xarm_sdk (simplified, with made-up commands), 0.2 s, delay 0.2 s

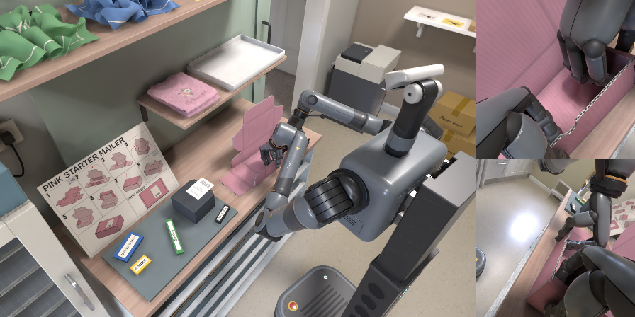R 518 -137 897, -1 1 -100, -11 99 1, 13, tips 17 32 122, 25 61 123, 6 62 123, -14 63 121. L 492 -7 892, -24 1 -97, -97 5 24, 0, tips 16 -23 122, 23 -37 119, 6 -39 119, -13 -47 121. Base. Camera -210 750 1933, 55 -44 -71, -62 -78 0
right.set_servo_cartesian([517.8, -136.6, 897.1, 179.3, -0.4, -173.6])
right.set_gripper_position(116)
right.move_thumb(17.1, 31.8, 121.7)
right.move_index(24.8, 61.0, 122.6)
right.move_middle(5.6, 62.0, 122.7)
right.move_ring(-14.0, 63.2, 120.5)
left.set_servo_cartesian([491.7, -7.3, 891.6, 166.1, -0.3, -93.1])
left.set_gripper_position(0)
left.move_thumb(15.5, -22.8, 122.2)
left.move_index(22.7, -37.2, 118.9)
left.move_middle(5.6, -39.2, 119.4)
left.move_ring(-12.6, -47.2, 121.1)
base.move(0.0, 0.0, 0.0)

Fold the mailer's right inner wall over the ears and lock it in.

right.set_servo_cartesian([520.0, -137.4, 894.5, 168.7, -0.4, -173.7])
right.set_gripper_position(0)
right.move_thumb(20.8, 57.5, 112.8)
right.move_index(23.4, 48.6, 119.8)
right.move_middle(5.6, 54.0, 121.4)
right.move_ring(-13.9, 59.7, 120.0)
left.set_servo_cartesian([493.0, -10.6, 884.5, 166.0, -0.3, -93.2])
left.move_thumb(19.1, -47.6, 114.7)
left.move_index(22.7, -31.2, 115.5)
left.move_ring(-12.7, -47.1, 121.1)
